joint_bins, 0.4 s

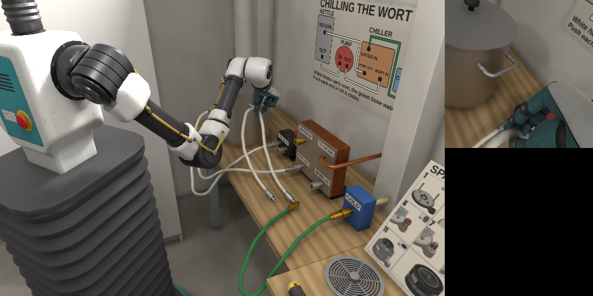R joints 30 16 98 23 -90 17, 570 -281 244, 1 26 -97, 99 -13 -3, 1, tips 12 38 124, 26 49 125, 4 58 126, -10 43 56, -22 42 51. Torso joints 405. Base. Camera -411 -723 726, 73 45 -51, 50 -87 -5

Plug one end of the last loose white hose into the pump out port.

121 99 105 88 161 145 0 128 128 128 128 128 128 128 128 128 128 128 128 128 128 128 128 128 128 128
